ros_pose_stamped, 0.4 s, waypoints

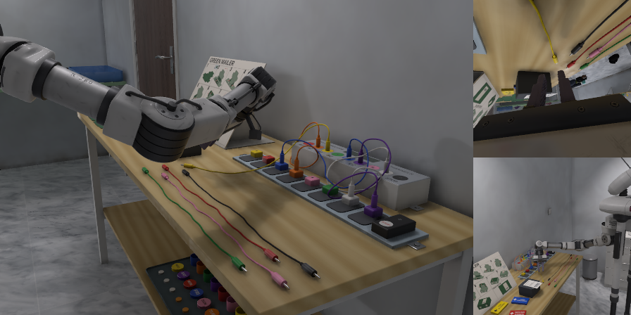R 684 288 79, -51 44 -74, -63 -77 -3, 22. Base. Camera 536 -773 368, 20 93 -30, 98 -21 0
pose: {position: {x: 0.6842, y: 0.2876, z: 0.0789}, orientation: {x: -0.880, y: 0.308, z: 0.335, w: 0.134}}
gripper: {position: 0.0216}
base: {forward: 0.0000, left: 0.0000, turn_left: 0.000}

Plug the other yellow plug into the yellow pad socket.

pose: {position: {x: 0.6400, y: 0.3142, z: 0.0140}, orientation: {x: -0.874, y: 0.297, z: 0.362, w: 0.126}}
base: {forward: 0.0002, left: 0.0000, turn_left: 0.000}
